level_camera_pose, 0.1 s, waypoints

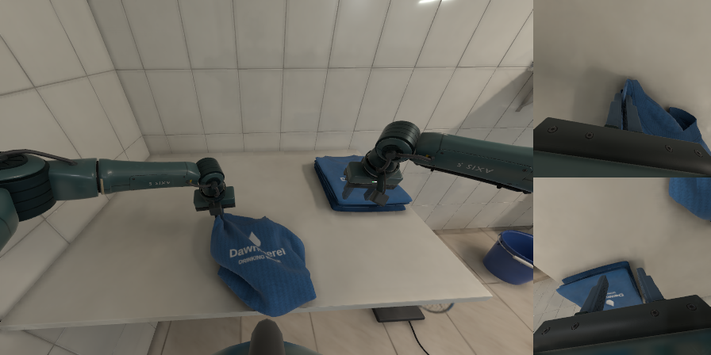R 251 353 402, 2 94 34, -100 0 7, 50. L -156 468 435, -7 97 24, 98 3 19, 5. Base. Head 0 36. Camera 1320, 0 59 81, 100 0 0
R563588350502594534400500507050 L461617359493597524598503519005 B500500500 E500500

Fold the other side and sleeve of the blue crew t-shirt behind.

L458622360494597523598501522003 E501500
